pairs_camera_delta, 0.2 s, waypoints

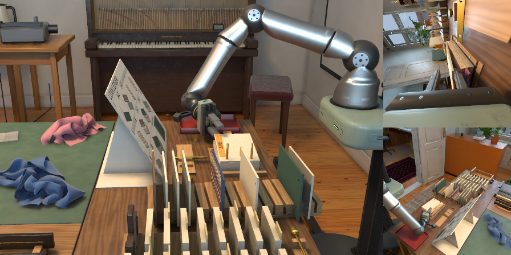R 87 12 1395, 39 47 -79, -1 86 51, 33. Base. Camera 575, 1 -94 -35

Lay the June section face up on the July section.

position x=-2 y=-8 z=+17 rotation rx=-0.2 ry=-0.1 rz=+0.3 grip=-1 | base forward=+0 left=+0 turn_left=+0.0
